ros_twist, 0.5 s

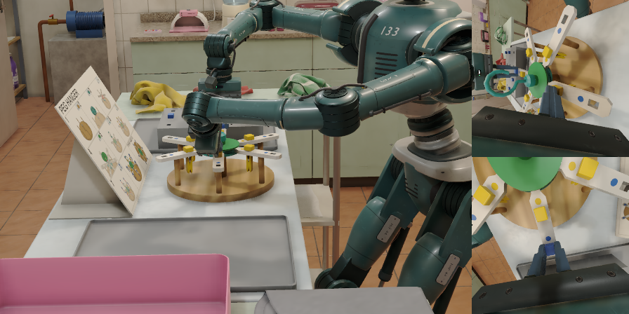R 414 -291 113, 0 -1 -100, 94 -34 0, 17. L 498 -70 127, -40 -65 -64, 33 55 -77, 0. Base. Camera 1038 1613 697, -31 -89 -32, -94 34 -3

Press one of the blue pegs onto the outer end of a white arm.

right_twist: {linear: {x: -0.001, y: -0.001, z: -0.015}, angular: {x: 0.00, y: 0.00, z: 0.00}}
right_gripper: {position: 0.000}
left_twist: {linear: {x: -0.002, y: 0.001, z: 0.007}, angular: {x: 0.00, y: 0.00, z: 0.01}}
left_gripper: {position: 0.000}
cmd_vel: {linear: {x: 0.000, y: 0.000}, angular: {z: 0.000}}
